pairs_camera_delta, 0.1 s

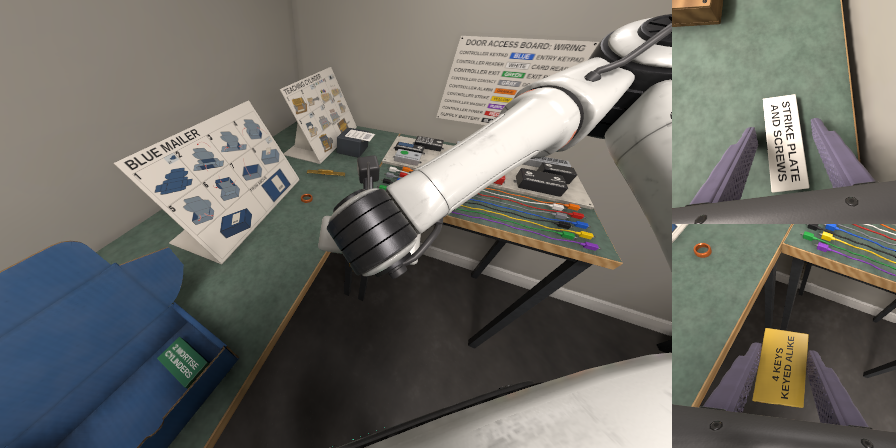R 62 41 452, 12 13 98, 98 14 -14, 55. L -846 489 182, -16 95 28, -95 -22 22, 66. Base. Head -15 45. Camera 1343, 0 -71 -71

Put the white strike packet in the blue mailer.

R: position x=+0 y=+0 z=+0 rotation rx=-0.1 ry=+0.0 rz=+0.0 grip=-10 | L: position x=+0 y=+0 z=+0 rotation rx=+0.0 ry=+0.1 rz=+0.0 grip=-37 | base forward=+0 left=+0 turn_left=+0.0
